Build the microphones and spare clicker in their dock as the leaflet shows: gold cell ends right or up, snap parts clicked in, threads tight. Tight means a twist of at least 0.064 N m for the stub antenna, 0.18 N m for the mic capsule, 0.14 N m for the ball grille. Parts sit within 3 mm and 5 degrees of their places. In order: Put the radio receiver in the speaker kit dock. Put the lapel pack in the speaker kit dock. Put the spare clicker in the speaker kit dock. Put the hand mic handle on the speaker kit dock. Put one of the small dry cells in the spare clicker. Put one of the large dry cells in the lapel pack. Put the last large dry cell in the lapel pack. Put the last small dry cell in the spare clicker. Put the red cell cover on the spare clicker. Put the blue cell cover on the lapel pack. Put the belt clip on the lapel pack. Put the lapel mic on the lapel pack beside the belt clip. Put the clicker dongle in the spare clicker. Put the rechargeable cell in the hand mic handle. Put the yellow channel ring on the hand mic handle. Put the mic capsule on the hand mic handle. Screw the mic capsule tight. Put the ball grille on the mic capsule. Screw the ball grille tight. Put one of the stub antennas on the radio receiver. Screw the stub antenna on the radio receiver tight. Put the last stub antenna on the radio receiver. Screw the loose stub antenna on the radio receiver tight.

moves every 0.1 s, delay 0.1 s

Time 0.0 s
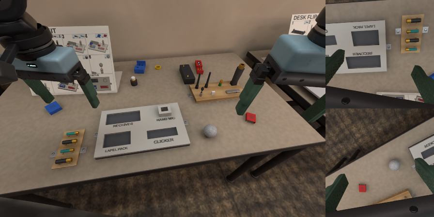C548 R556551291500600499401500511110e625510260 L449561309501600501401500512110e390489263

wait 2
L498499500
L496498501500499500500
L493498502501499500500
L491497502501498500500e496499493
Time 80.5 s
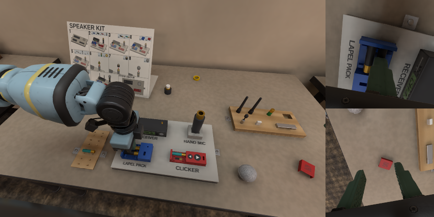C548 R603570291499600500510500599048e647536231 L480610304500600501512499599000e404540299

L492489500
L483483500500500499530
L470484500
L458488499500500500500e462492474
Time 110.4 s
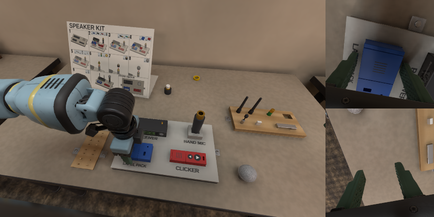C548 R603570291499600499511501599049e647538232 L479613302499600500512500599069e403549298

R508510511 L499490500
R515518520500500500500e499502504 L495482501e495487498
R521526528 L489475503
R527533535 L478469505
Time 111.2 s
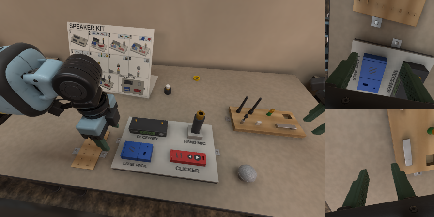C548 R622594317498600499510501599037e643544244 L460591306500600501512499599069e385539286

R524531532 L448468511e465489464
R517522523 L448469511e469490465
R511513514 L451470510e476494468
R506506507 L456473509500500500500e482496473
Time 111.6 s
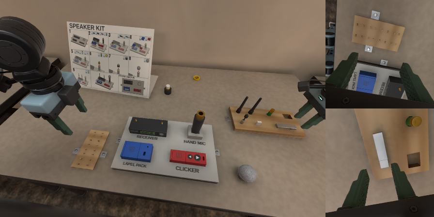C548 R630604328499600499510501599037e638548252 L438577310500600501512499599069e372535270

L463478508
L474484506
L484490504
L493495502
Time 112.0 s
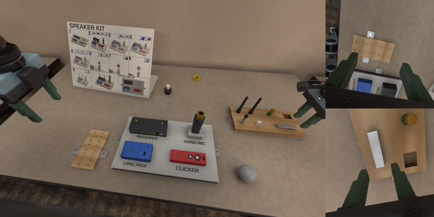C548 R630604328499600500510500599037e638548252 L426570312500600500512500599069e368534264

hold
hold
hold
R500506500
R499513500500501500500
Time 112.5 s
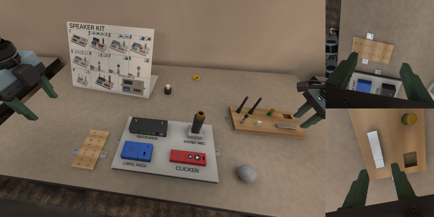C548 R630605328499600500511500599037e638548252 L425569313500600501512499599069e368534264

R499518500e499503501
R500519501
R500516501
R500511500
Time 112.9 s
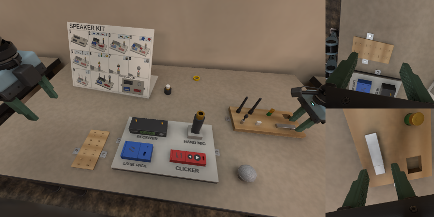C548 R630613328499600500511500599037e638551252 L425570313500600501512499599069e368534264

R500505499
hold
R501500500
R501500500500500500463
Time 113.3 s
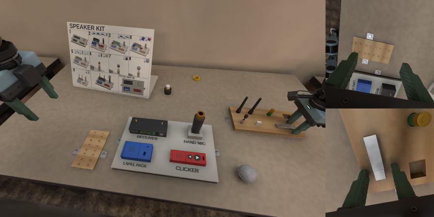C548 R630615328499600500511500599037e638551252 L425570313500600501512499599069e368534264

R500500500
hold
hold
hold
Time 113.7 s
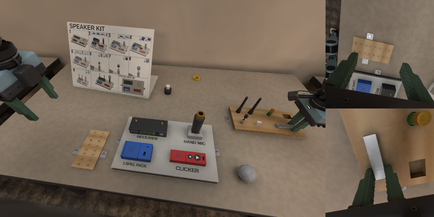C548 R630615328499600500511500599018e638551252 L425570313500600501512499599069e368534264

hold
R500496500
R499491500
R497484499
R492480496
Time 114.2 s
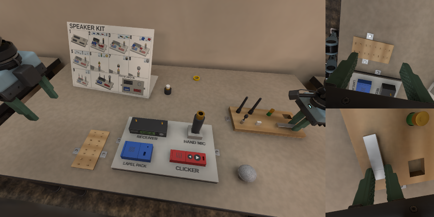C548 R630612328499600500511500599017e638550252 L425570313500600501512499599069e368534264

R482478490
R471478485
R459482479500500500500
R449487475
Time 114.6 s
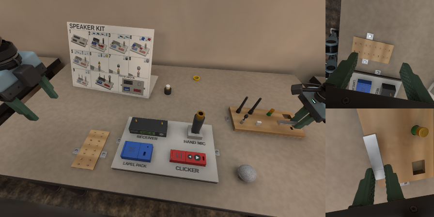C548 R620603323499600500511500599017e641547248 L425570313500600501512499599069e368534264

R443490473e502494497
R440491474
R439492476
R437493478
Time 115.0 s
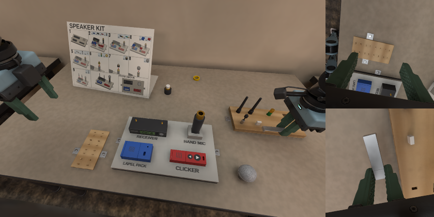C548 R596598311500600500511500599017e640545249 L425569313500600501512500599069e368534264

R436495481
R436496483
R435497484e473499537
R435498486e468498539
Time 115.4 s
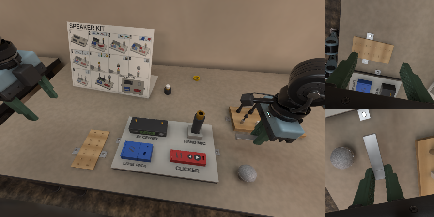C548 R569596302500600500511500599017e631546262 L425569313500600501512499599069e368534264

R435500489e461500541
R434501491
R434502493
R435503495
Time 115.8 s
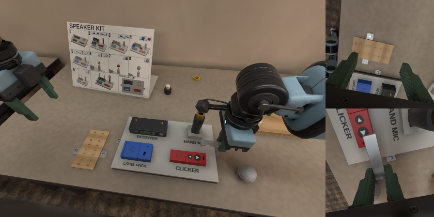C548 R541596297500600499511501599017e612547280 L425569313500600500512500599069e368534264

R435504498
R435505500
R436507502e439500520
R439509503
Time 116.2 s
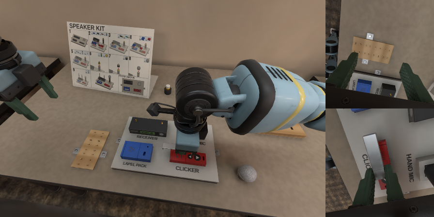C548 R513598296500600499511501599017e585548291 L425569313500600501512500599069e368534264

R448510504
R460511504
R475510504
R487507503
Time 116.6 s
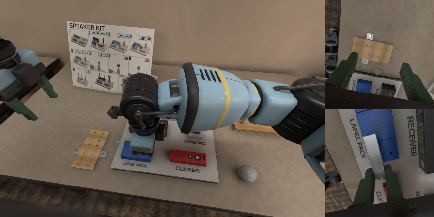C548 R492602297500600499511501599017e568549293 L425569313500600501512499599069e368534264

R496504501
hold
hold
R500500501
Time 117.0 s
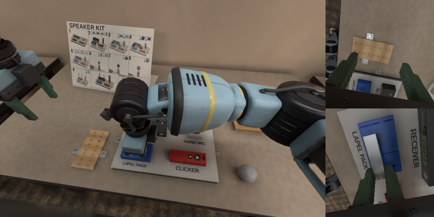C548 R490603297500600499511501599017e567550293 L425569313500600501512499599069e368534264

hold
R500502500
R500504500
R500506500
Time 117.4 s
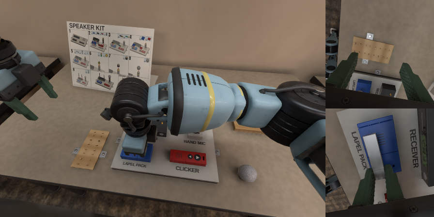C548 R490604297500600499511501599017e567550292 L425569313500600501512499599069e368534264

R500506501
R500505500
R500505500
R500505500
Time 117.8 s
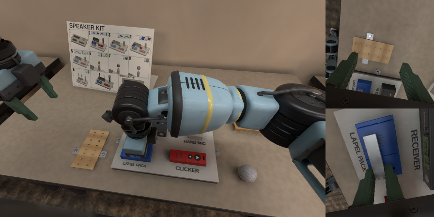C548 R490606297500600499511501599017e566552292 L425569313500600501512499599069e368534264

R500504500
R500504500
hold
hold
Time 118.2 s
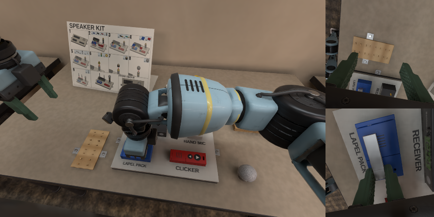C548 R490608297500600499511501599017e566552292 L425569313500600501512499599069e368534264

hold
R500503500
R500506500
R500507500
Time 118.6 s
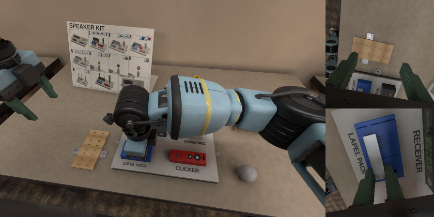C548 R490609297500600499511501599017e566553292 L425569313500600501512499599069e368534264

R500509500
hold
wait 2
R500505500
R500501500500500500513
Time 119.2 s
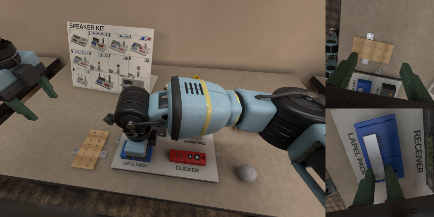C548 R490609297499600499511501599017e567553292 L425569313500600501512499599069e368534264

hold
hold
hold
R500499501
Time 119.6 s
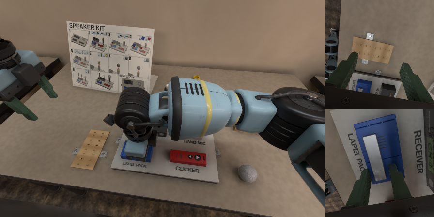C548 R490609297499600499511501599030e567553292 L425569313500600501512499599069e368534264

hold
hold
hold
R500494499
R502488499
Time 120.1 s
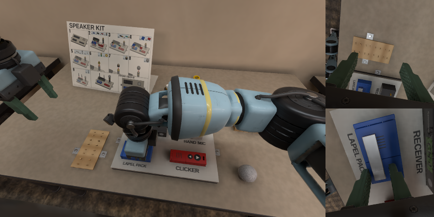C548 R490609297499600499511501599030e567553292 L425569313500600501512499599069e368534264

R511482499500502500500
R522479499499505500503
R536477500499508500500 L500500500
R549478500500510500500
